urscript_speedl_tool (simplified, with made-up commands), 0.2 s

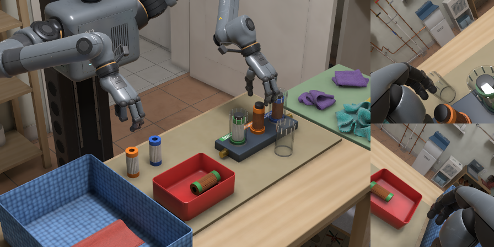R -162 912 1440, 0 100 0, 65 0 -76, 49, tips 17 14 123, 26 79 125, 6 80 125, -13 40 67. L 229 986 1695, 0 100 0, -68 0 73, 57, tips 17 -10 124, 27 -84 125, 6 -83 124, -13 -40 66. Base. Camera 1990, 0 54 84, 100 1 0

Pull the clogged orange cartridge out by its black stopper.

right: speedl(in_tool([0.000, 0.000, 0.000, 0.00, 0.00, 0.00]), a=5)
right: rq_move(125)
right: set_thumb([0.000, 0.000, 0.000])
right: set_index([0.000, 0.000, 0.000])
right: set_middle([0.000, 0.000, 0.000])
right: set_ring([0.000, 0.000, 0.000])
left: speedl(in_tool([0.001, -0.001, 0.056, 0.00, 0.00, -0.02]), a=5)
left: rq_move(115)
left: set_thumb([0.000, 0.001, -0.002])
left: set_index([0.002, -0.011, -0.002])
left: set_middle([0.000, -0.014, -0.002])
left: set_ring([0.000, 0.000, 0.000])
set_base([0.000, 0.000, 0.00])
